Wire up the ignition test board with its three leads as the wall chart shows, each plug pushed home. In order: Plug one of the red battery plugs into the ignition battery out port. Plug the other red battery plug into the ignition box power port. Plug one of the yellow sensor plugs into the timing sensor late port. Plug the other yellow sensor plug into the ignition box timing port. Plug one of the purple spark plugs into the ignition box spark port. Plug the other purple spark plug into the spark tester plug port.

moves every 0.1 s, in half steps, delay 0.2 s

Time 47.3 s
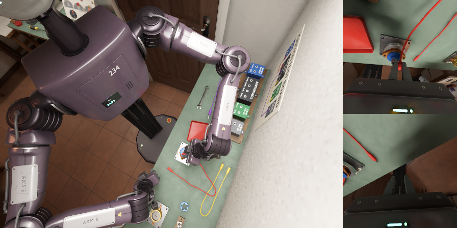C566 R439708256485588544413510451024e387607217 L485704277451587502474488404010e534615342

L499494496
L501480496
R497500503 L506460510500496500500
R503502507500496498500 L518446521503490503500
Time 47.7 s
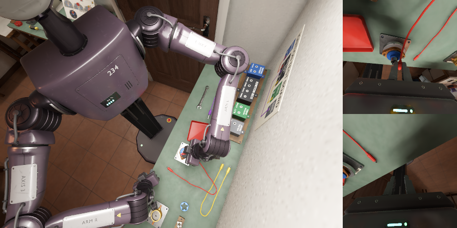C566 R439709254485588545413510452024e387607217 L485703276451587503474489404010e534614341

R532516520505480497500 L535462535508480508500
R567528528507466496500 L550486543513472513500
R592510520504460493500 L552502541515472516500
R598482505500460492500 L545502535511476513500
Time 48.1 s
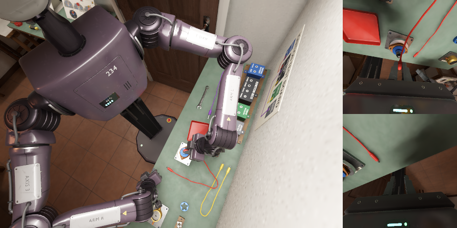C566 R446712257480587545421513440024e399610219 L492695282446584501488493401010e538611351

R584466493491462494500 L525498524508484508500
R564466489485464494500e592456536 L511494515505490503500
R538484486483472494500e573454530 L500494508504496501500
R517500488482478496500
